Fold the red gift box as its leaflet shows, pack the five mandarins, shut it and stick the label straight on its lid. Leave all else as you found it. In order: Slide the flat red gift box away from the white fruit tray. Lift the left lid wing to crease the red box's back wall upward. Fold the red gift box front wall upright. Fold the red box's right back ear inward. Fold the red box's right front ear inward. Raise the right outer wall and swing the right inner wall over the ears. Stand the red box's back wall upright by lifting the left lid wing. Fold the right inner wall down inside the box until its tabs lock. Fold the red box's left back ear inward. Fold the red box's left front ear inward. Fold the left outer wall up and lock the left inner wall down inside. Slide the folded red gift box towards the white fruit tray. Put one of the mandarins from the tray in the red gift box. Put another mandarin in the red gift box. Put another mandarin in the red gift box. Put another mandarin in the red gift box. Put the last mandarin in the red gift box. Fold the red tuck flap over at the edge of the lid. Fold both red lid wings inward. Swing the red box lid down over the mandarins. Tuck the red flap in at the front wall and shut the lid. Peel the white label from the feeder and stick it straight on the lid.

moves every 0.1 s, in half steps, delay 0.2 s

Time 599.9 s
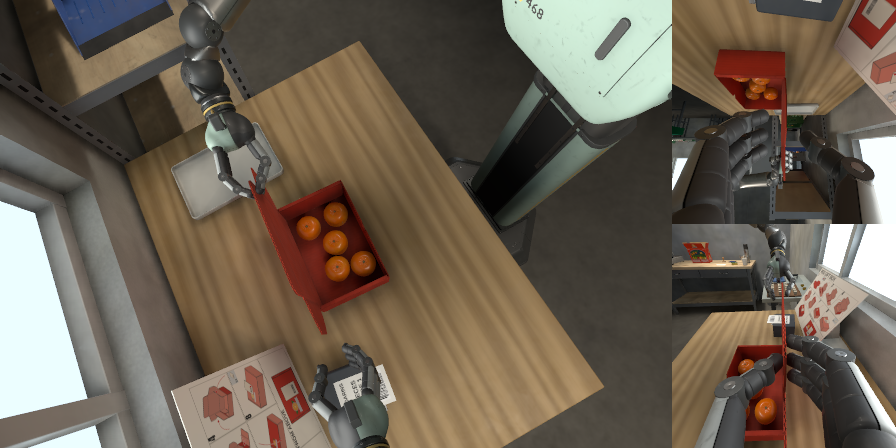C573 R443658313534533412411483458000t500491646i523511647m500508647r477508646e472614436 L482671234463562570410495458036t500527645i523474647m500474646r477474646e575591220

R524512511470500563500t500520490i500487495m500488496r500493496 L502500501
R524516511471500561500t500530483i500479492m500483493r500489494
R520522509470500563500t500529482i500476490m500483492r500489494
R517526507470500566500i500475488r500493496
R517530507470500566500
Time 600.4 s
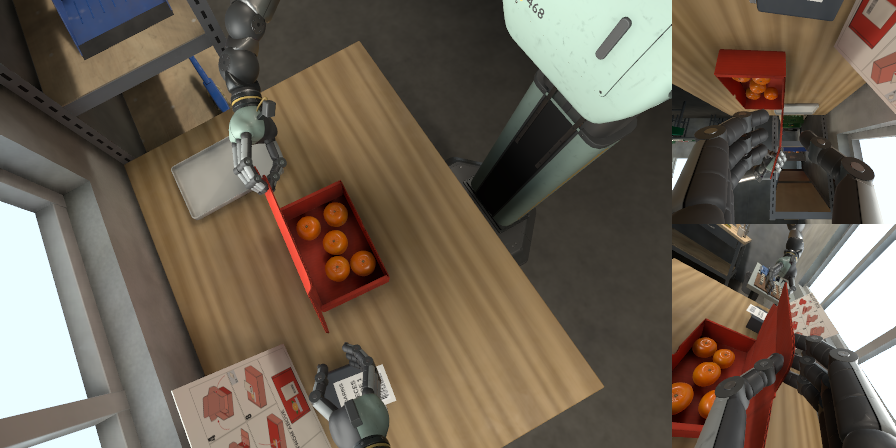C573 R449660316518523404437428471000t500492645i523516648m500508647r477501643e479617448 L482671234463562570410494457036t500527645i523474647m500474646r477474646e575591220

R513532505471500564500i500475489m500482491
R509534505471500564500t500527483i500477490r500491496e508532486
R507534504470500566500
R505534503470500566500
R502534501471500564500
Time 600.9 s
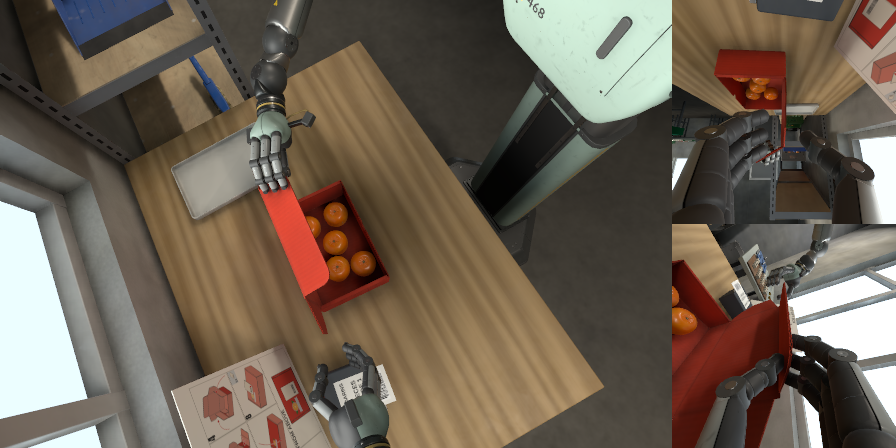C573 R452666317509503400490401496000t500493644i523513647m500508647r477503644e483625447 L482671234463562570410494457036t500527645i523474647m500474646r477474646e575591220

R498534499471500564500
R495532497471500561500i500480491r500489494
R495528497475500554500
R495520497482500540500
R496514498491500525500
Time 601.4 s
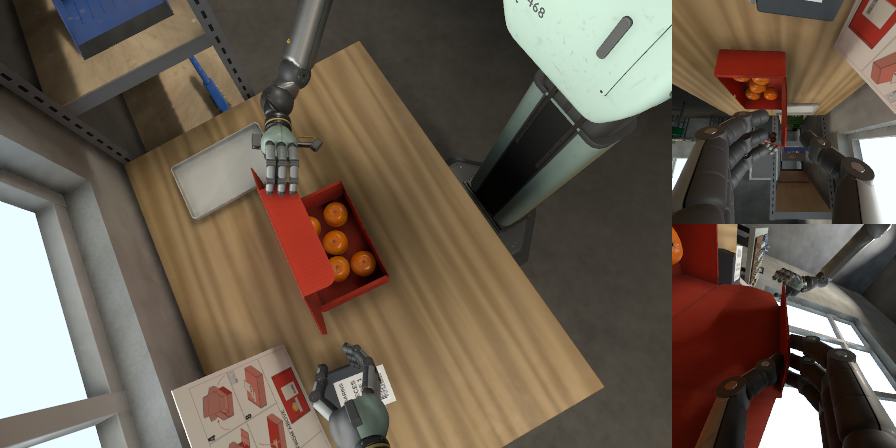C573 R451673317513481403546414523000t500493644i523512647m500508647r477504644e485637436 L482671234463562570410494457036t500527645i523474647m500474646r477474646e575591220

R500508500495500513500
hold
hold
hold
R504500502505500491500
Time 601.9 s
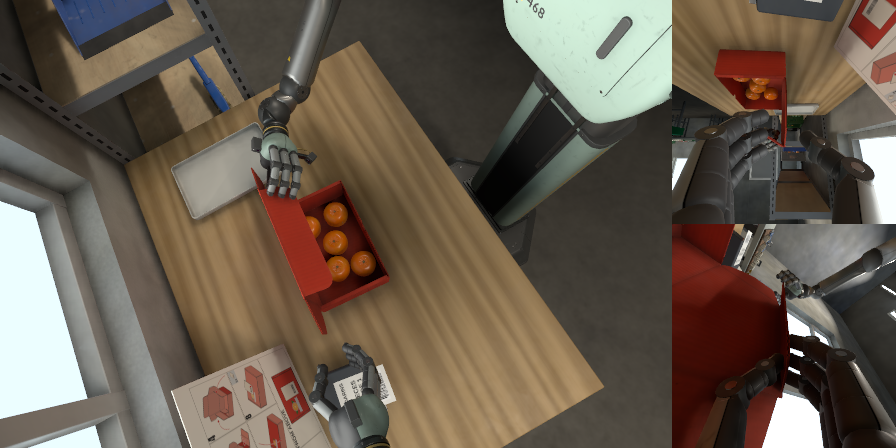C573 R451675317516477404560425528000t500493644i523511647m500507647r477504644e485640433 L482671234463562570410494457036t500527645i523474647m500474646r477474646e575591220

R505498503511500481500
R511494506518498467500
R515488506522498455500t500520489i500486494m500486494r500490495e491464536
R517486507526500448500t500507497i500496499m500495499r500496499
R516484509527500447500t500499500i500501500m500501500r500499500
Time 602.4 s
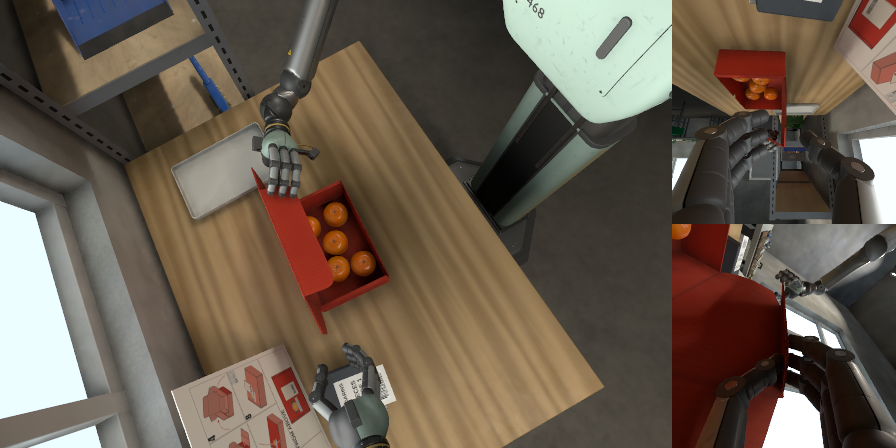C573 R452674317513482402545413522000t500493644i523510647m500507647r477505644e485635439 L482671234463562570410495458036t500527645i523474647m500474646r477474646e575591220

R515482506526500448500i500502500r500499500
R515484506524498452500t500500499i500502500m500501499r500500499
R512484507520498456500t500500499i500502500
R509484509518500464500t500497500i500503500m500502500r500501499
R505486516514500471500t500491500i500506500m500507500r500506500
